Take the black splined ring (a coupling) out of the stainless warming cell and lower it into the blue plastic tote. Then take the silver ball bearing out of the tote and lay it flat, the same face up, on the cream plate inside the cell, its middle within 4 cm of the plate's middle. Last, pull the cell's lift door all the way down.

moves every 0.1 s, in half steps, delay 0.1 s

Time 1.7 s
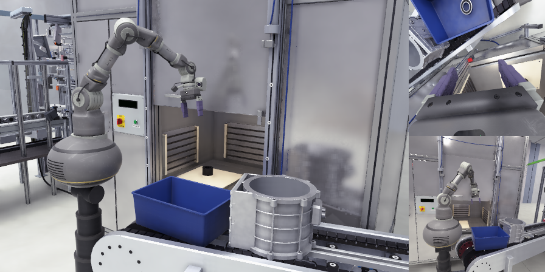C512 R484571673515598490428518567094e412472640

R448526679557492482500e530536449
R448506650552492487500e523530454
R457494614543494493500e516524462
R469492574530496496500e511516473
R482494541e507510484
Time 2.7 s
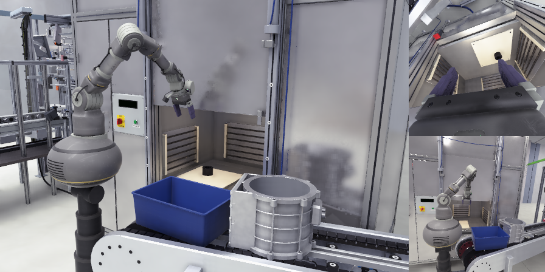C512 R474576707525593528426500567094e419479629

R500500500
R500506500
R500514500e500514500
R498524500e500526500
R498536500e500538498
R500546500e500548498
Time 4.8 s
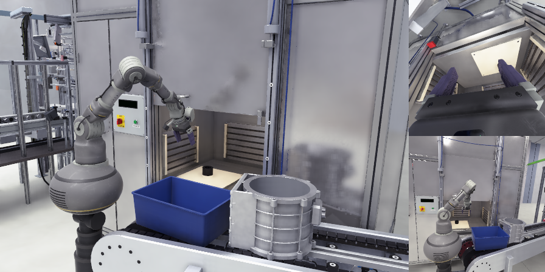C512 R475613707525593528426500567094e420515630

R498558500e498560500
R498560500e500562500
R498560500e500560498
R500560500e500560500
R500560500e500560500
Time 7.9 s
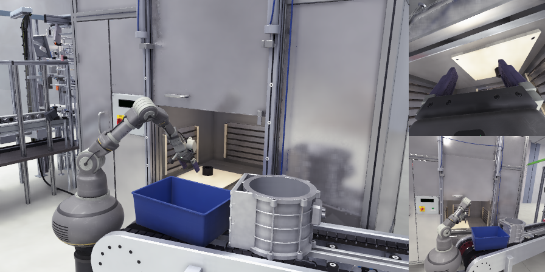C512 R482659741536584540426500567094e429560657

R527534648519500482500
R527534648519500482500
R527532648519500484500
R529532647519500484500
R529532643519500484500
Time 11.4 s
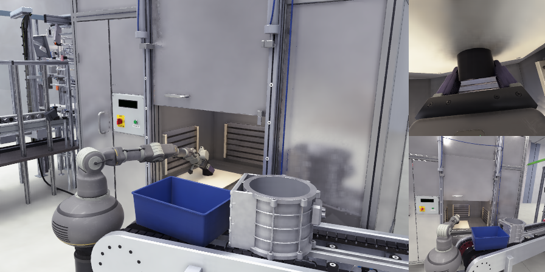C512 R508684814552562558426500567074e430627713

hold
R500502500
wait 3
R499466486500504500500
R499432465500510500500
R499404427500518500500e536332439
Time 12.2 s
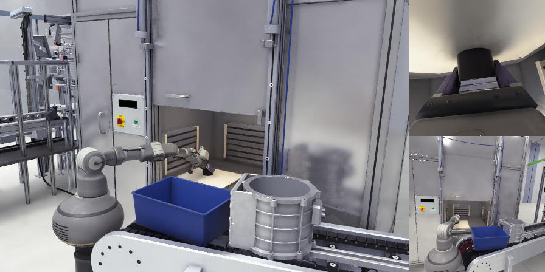C512 R508683814553563557427500568074e431623712

R501390389502526500500e524304429
R500404355500534500500e510306424
R500424338500538500500
R500436328500542500500
R500444326500542498500
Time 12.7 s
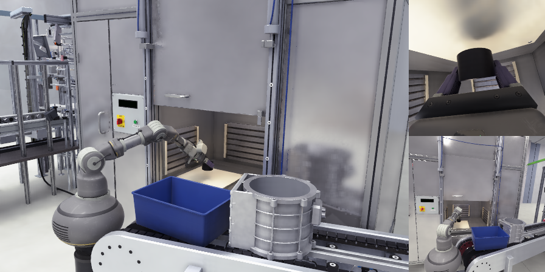C512 R508667790563563546442500581074e434589699

R498448329500542498500
R497446331500542498500
R497446331502542498500
R497448331502542498500
R497448331502542498500
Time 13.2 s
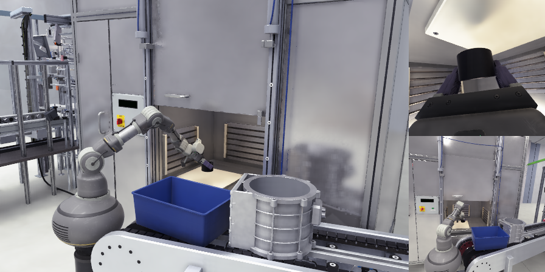C512 R507660758573563527465500594074e430571685

R497448331500542498500e471428431
R495446331500542498500e467432431
R495444331500540498500e461434435
R493442332500540498500
R493440334500540498500
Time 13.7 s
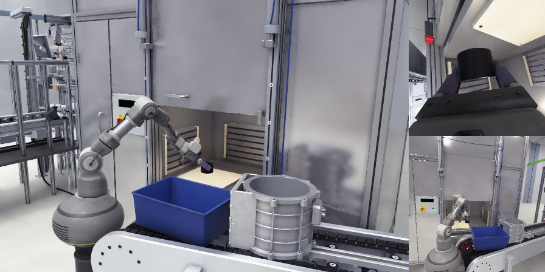C512 R507653730577563509488500599074e426560675

R493440334500542498500
R493440334500542498500
R491438334500542498500
R491436334500542498500
R491434334500542498500
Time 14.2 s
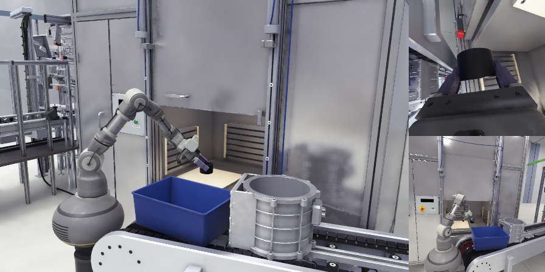C512 R505644699577563489514500599074e416549665

R491434334500542498500
R489438335500540498500
R489440335499540496500
R487446333497542497500e461476461
R487450333497542497500e467482462
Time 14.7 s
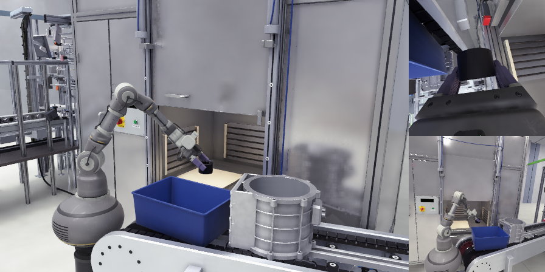C512 R504634669571563470539500592074e406542657

R486458329498544498500e476486464
R486464329500542498500
R486472329500542498500
R486480331500542498500
R484484330498542498500
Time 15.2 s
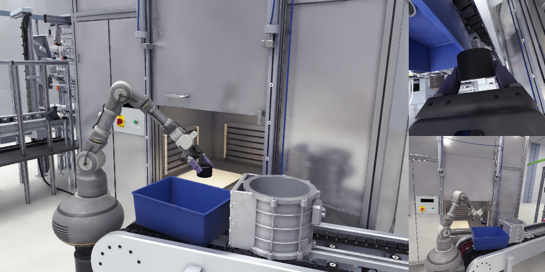C512 R501628634559563450565500576074e401539649

R484488330498544498500
R484492332498542498500
R483502336500542498500e528520457
R483526346500540498500
R484554360498536498500
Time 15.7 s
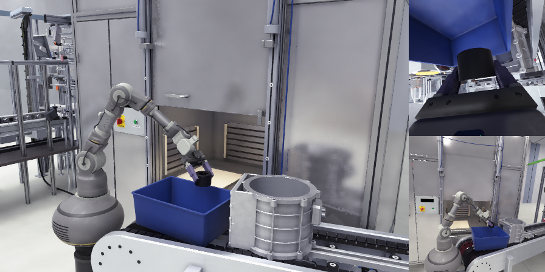C512 R499629602543563435583500555074e405542642

R487590392498528498500
R492620426498518500500
R494640460e584570474
R494650483e587576477
R495646497500502500500e582578480
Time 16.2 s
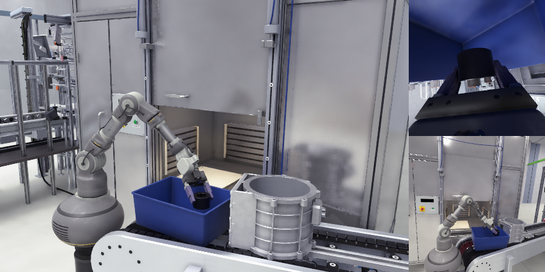C512 R498652587534562430590500544074e420553636

R495634503
R497606505
R497578505500500500520
R498544502
R498522502
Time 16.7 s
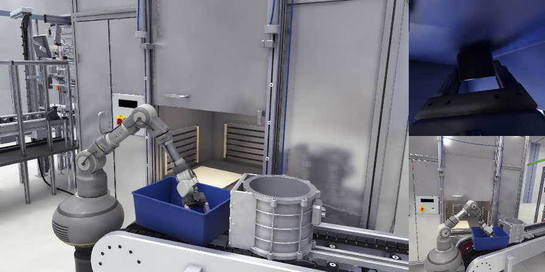C512 R498672587534562430590500544080e431565634

hold
hold
hold
hold
R498480502
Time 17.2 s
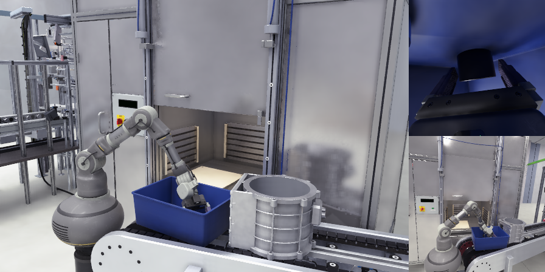C512 R498673587534562430590500544094e432566634

R498456502
R498426502
R495406505
R483408516507502503500
R465422530513504505500
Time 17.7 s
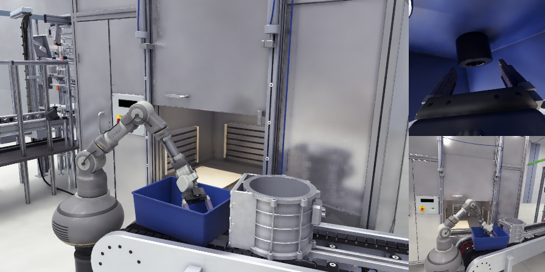C512 R497661588534563430590500544094e425558636

R443454549522506510500
R424482567530508514500e437448503
R410508585536510517500e438456499
R399522593541510520500e442460496
R401526591541510518500e448466497
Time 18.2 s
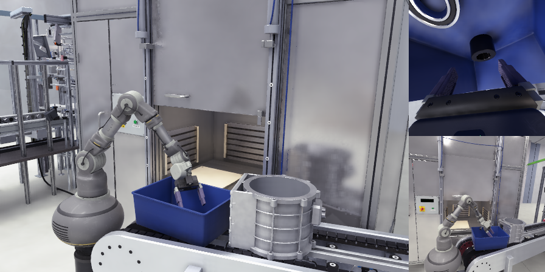C512 R485656598527575439592500540094e415549637

R410526585538510516500
R427522569532508514500
R444518553525506511500
R464510534
R481506516509502504500
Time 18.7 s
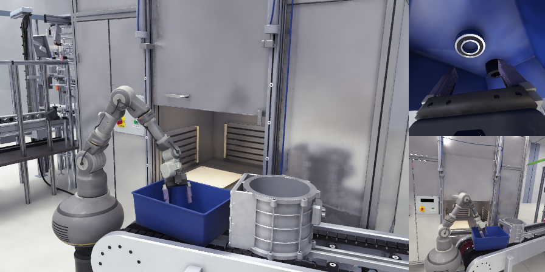C512 R470661612517588456594500535094e406543637

R491502508505502503500
hold
hold
hold
hold
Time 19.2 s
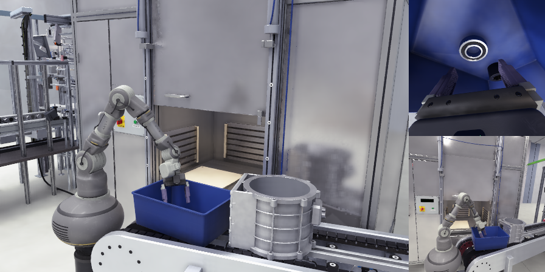C512 R469661613515589458594500534094e406543636

R497518497
R495536495498500498500
R494558493496500499500
R495568495
R495568495496500499500e549534498
R495562497
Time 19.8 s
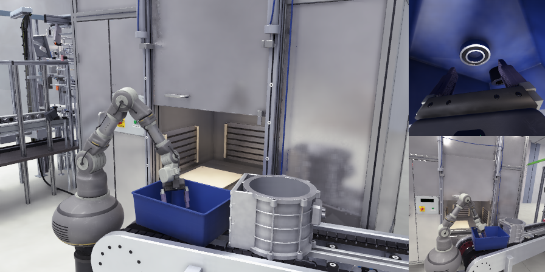C512 R469669612515589457594500534094e413548637

R496550499
R498538500500500500460
R500526500500500500460
R500514502500500500460
hold
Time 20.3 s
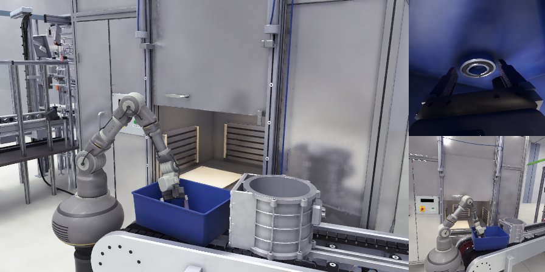C512 R468677612516588456594500534094e418551636

R500502500500500500460
R500500498500500500490
R500500498500500500490
R500500500500500500490
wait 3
R500478500
R500454500
R500414498
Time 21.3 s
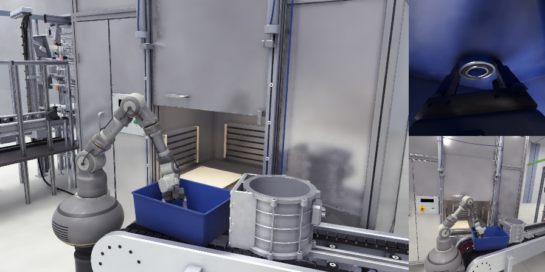C512 R468678612516588456594500534079e418552636

R498384500
R500360500
R498348502500498500500e392438513
R503342514500496500500e394444519
R506346529500490500500
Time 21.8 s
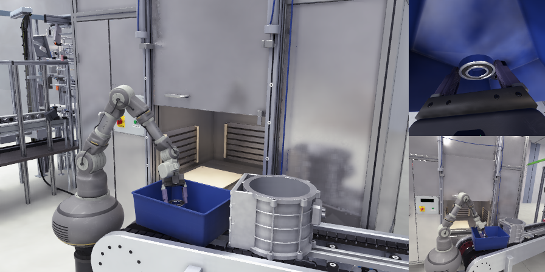C512 R468655612516588456594500534079e400540638

R513362561500480500500
R520386592500470500500
R528420623500462500500
R533452642500456500500
R535476654500452500500
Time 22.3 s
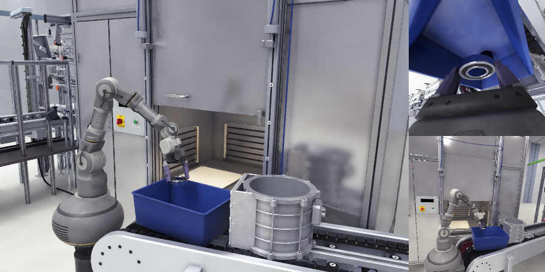C512 R471633626522588459588500548079e387534646

R534492660500450500500
R535500662500448498500e522506516
R535506662502448498500e532510514
R535512662502448498500
R534518660502448500500
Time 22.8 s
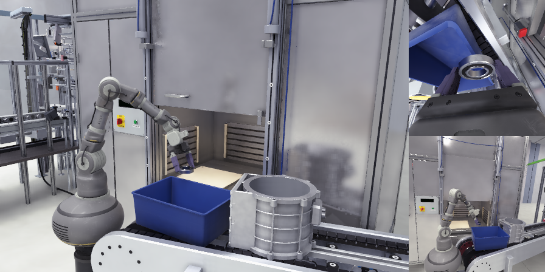C512 R477632652533588466570501571079e390535649

R532528661502450500500
R532534659500450500500
R532542657502450500500e575536527
R530546657502450500500e580542530
R529550655502452500500e581548534
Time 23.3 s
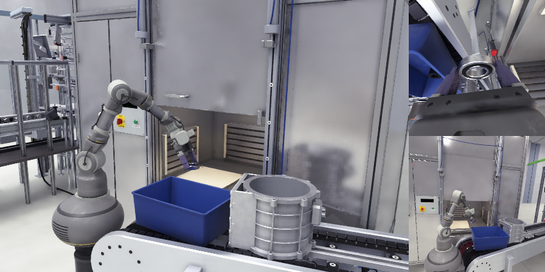C512 R484638685542589480541501591079e404541654

R529552655502452498500e581552542
R529552655502452498500e580558548
R529552655502452498500
R529552655502452498500
R529552653502452500500
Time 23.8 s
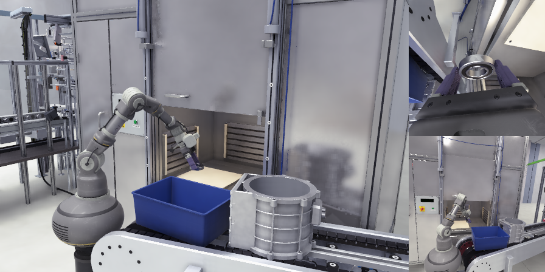C512 R490647711546589493514501599079e417549660

R527552654502450500500e570578559
R527552654502450500500e568586559
R527554654502452498500e562592562
R527554654502452498500
R526554652502452498500
